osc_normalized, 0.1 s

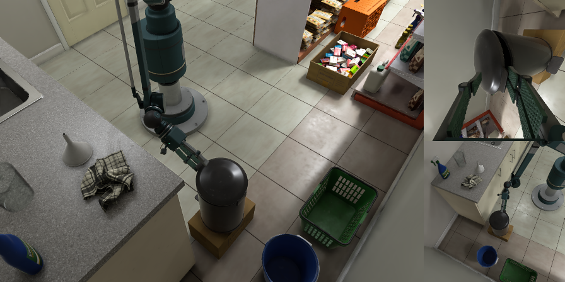R 209 -931 625, 66 -46 -59, -47 36 -80, 70. Camera 249 -1734 1837, 2 61 -79, 100 -7 -3

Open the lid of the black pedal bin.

[0.027, -0.035, 0.137, 0.030, 0.010, -0.022, 0.15]
